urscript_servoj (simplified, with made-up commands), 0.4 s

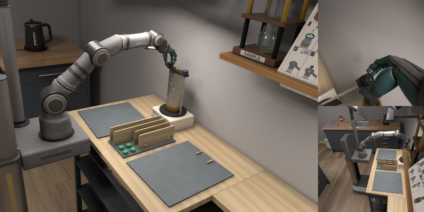R joints 9 38 20 53 -3 40 -18, 696 59 1168, 26 0 -97, 91 32 25, 37, tips 12 13 105, 21 62 105, 5 63 106. Torso joints 580. Base. Camera -255 -1155 1663, 54 72 -44, 82 -56 8
servoj([0.1594, 0.6660, 0.3516, 0.9219, -0.0505, 0.6978, -0.3115])
rq_move(139)
set_thumb([0.012, 0.013, 0.105])
set_index([0.021, 0.062, 0.105])
set_middle([0.005, 0.063, 0.106])
set_torso([0.580])
set_base([0.000, 0.000, 0.0000])

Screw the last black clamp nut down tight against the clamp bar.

servoj([0.2304, 0.9035, 0.5709, 0.5376, 0.0341, 1.0185, -0.8590])
set_thumb([0.013, 0.014, 0.105])
set_index([0.020, 0.063, 0.105])
set_middle([0.005, 0.064, 0.106])
set_base([0.000, 0.000, -0.0002])
